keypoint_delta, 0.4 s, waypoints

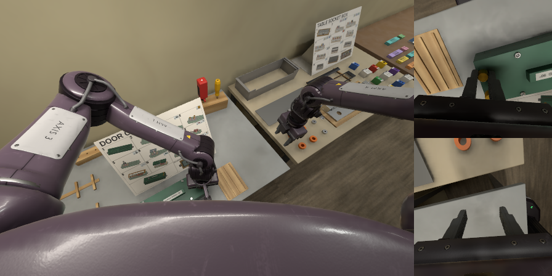R 339 649 371, 0 100 0, 37 0 -93, 58. L -18 694 167, 0 100 0, -99 0 -16, 18. Base. Head 0 60. Camera 770, 0 87 49, 100 0 0

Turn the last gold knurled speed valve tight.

R500500500 L499500498522499518479499482 B500500500 E500500
